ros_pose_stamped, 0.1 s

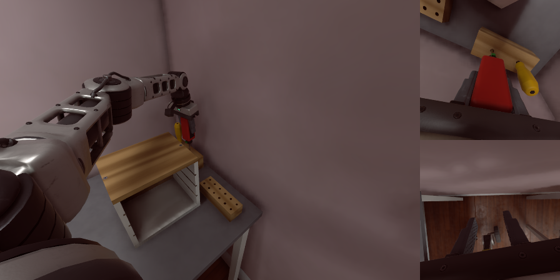R 368 -241 1089, 30 0 -95, 0 -100 0, 45. L 556 533 966, 16 -1 -99, -1 100 -1, 42. Base. Head 39 35. Camera 109 55 1361, 64 51 -58, 63 -78 0
right_pose: {position: {x: 0.3676, y: -0.2409, z: 1.0894}, orientation: {x: -0.988, y: -0.002, z: -0.152, w: 0.001}}
right_gripper: {position: 0.0448}
left_pose: {position: {x: 0.5562, y: 0.5331, z: 0.9660}, orientation: {x: -0.004, y: 0.997, z: -0.003, w: 0.082}}
left_gripper: {position: 0.0417}
base: {forward: 0.0000, left: 0.0000, turn_left: 0.000}
head: {pan: 0.679, tilt: 0.613}

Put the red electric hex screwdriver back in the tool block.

right_pose: {position: {x: 0.3674, y: -0.2408, z: 1.0893}, orientation: {x: -0.988, y: -0.002, z: -0.152, w: 0.001}}
left_pose: {position: {x: 0.5562, y: 0.5331, z: 0.9650}, orientation: {x: -0.004, y: 0.997, z: -0.003, w: 0.082}}
left_gripper: {position: 0.0317}
base: {forward: 0.0000, left: -0.0001, turn_left: 0.000}
head: {pan: 0.677, tilt: 0.613}
